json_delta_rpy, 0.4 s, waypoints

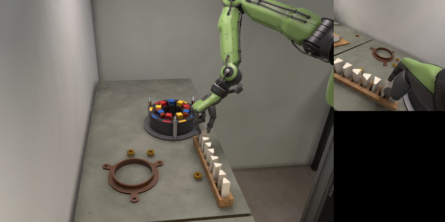R 409 -290 99, 6 24 -97, 97 -25 0, 7, tips 15 31 124, 16 60 125, 7 44 66, -10 41 58. Base. Camera 927 509 725, -36 -78 -50, -91 41 2

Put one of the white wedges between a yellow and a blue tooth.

{"arm": {"position": {"x": -0.7, "y": -0.2, "z": 49.3}, "grip": 0.00, "thumb": {"thumb_x": 5.1, "thumb_y": 38.6, "thumb_z": -19.6}, "index": {"index_x": 7.8, "index_y": -37.8, "index_z": -22.0}, "middle": {"middle_x": 0.0, "middle_y": -0.1, "middle_z": -1.7}, "ring": {"ring_x": 0.0, "ring_y": 0.4, "ring_z": -0.8}}}
